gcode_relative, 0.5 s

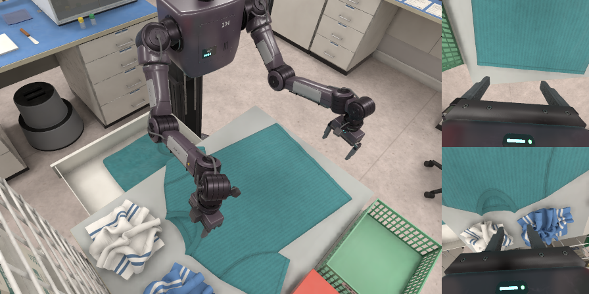R 613 -398 975, -1 -21 -98, 100 -6 0, 49. L 653 225 973, 0 0 -100, -100 6 0, 110. Base. Camera 886 -595 1816, -45 41 -79, 60 80 7

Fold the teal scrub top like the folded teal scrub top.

T1 G91 G1 X-0.7 Y0.6 Z-49.5
T2 G91 G1 X0.1 Y0.0 Z-49.6
